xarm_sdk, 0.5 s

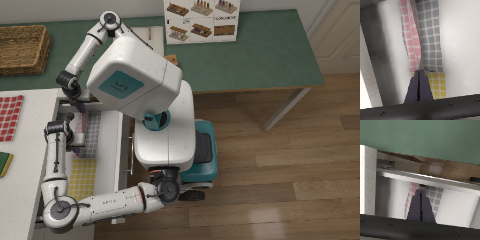R 477 -179 47, 19 2 -98, -98 -3 -19, 2. L 473 27 47, 19 1 -98, -98 -3 -19, 2. Base. Camera -16 315 1002, 0 -40 -92, -100 3 -2
right.set_servo_cartesian([477.0, -179.4, 47.1, -169.0, 0.6, -88.2])
right.set_gripper_position(15)
left.set_servo_cartesian([472.6, 27.5, 47.0, -168.8, 0.3, -88.2])
left.set_gripper_position(15)
base.move(0.0, 0.0, 0.0)

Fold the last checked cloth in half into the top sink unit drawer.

right.set_servo_cartesian([447.3, -180.9, 22.4, -167.5, 0.7, -87.7])
right.set_gripper_position(0)
left.set_servo_cartesian([443.8, 26.5, 23.2, -167.3, 0.2, -88.2])
left.set_gripper_position(0)
base.move(-0.2, 0.0, 0.0)
